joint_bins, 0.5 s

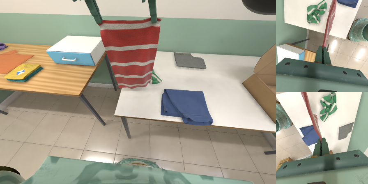R joints 136 -16 -124 32 -100 125 -94, 580 -10 467, 25 -26 -93, 97 1 26, 3. L joints 124 33 -85 73 144 -124 -4, 573 202 462, 25 -9 -96, -97 0 -25, 3. Torso joints 314. Base. Head 6 51. Camera 151 8 563, 62 6 -78, 10 -100 0

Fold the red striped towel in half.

128 128 128 127 128 128 128 3 128 127 127 125 130 126 128 0 128 128 128 128 128 128
